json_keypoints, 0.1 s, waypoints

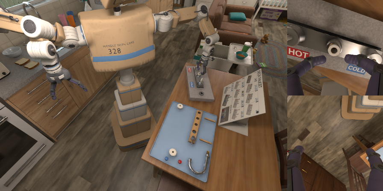R 296 -336 1164, 0 0 -100, 0 100 0, 126, tips 0 -74 146, 0 74 147. L 100 637 859, -2 1 -100, 99 -12 -2, 34, tips 0 26 130, 0 -24 131. Base. Camera 845 -133 1663, -62 20 -76, 33 94 -2
{"right": {"points": [296.2, -335.5, 1283.5, 296.0, -409.0, 1163.8, 296.0, -262.9, 1163.3], "thumb": [0.0, -74.4, 146.1], "index": [0.0, 73.7, 146.7]}, "left": {"points": [102.5, 635.5, 978.7, 126.3, 634.0, 858.1, 73.1, 640.3, 859.4], "thumb": [0.0, 25.7, 130.3], "index": [0.0, -24.5, 130.9]}, "base": [0.0, 0.0, 0.000]}

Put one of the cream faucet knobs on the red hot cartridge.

{"right": {"points": [295.6, -335.9, 1283.6, 295.5, -409.2, 1163.7, 295.4, -263.1, 1163.4], "index": [0.0, 73.6, 146.8]}, "left": {"points": [126.6, 602.8, 1000.0, 160.8, 599.8, 879.1, 86.5, 608.8, 881.1], "thumb": [0.0, 35.6, 134.3], "index": [0.0, -35.7, 135.2]}, "base": [-0.8, 0.2, 0.000]}
